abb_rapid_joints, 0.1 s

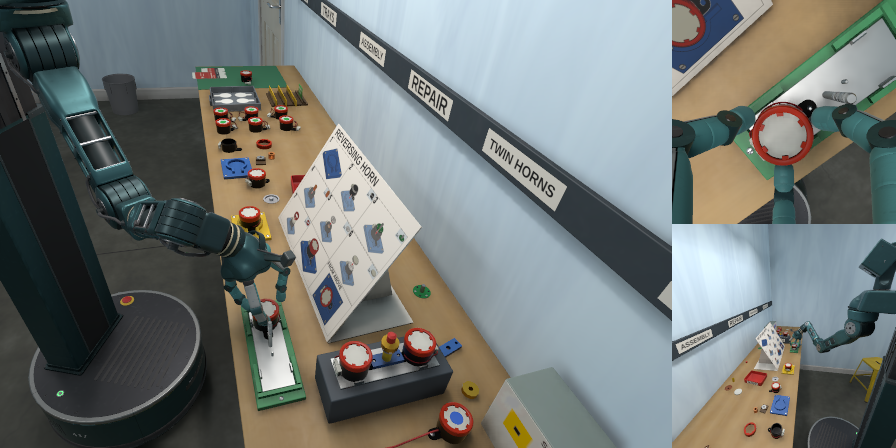R joints 37 42 77 47 -94 104, 596 -262 63, 30 -6 -95, -65 -74 -16, 55, tips 0 -36 152, 30 17 152, -32 19 152. Torso joints 594. Base. Camera 757 -787 685, -6 79 -60, 99 13 8
MoveAbsJ [36.9,41.5,77.2,47.2,-93.8,104.3], vmax, fine, tool0;
g_MoveTo 55.0;
Set_thumb [0.0,-35.6,152.2];
Set_index [30.0,17.3,152.4];
Set_middle [-32.2,18.6,152.1];
Set_torso [594.2];
Set_base [0.0,0.0,0.0];

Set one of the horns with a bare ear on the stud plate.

MoveAbsJ [35.6,41.2,82.7,46.8,-97.0,108.3], vmax, fine, tool0;
g_MoveTo 73.7;
Set_thumb [0.0,-45.2,152.2];
Set_index [38.8,22.5,152.4];
Set_middle [-39.5,22.7,152.1];
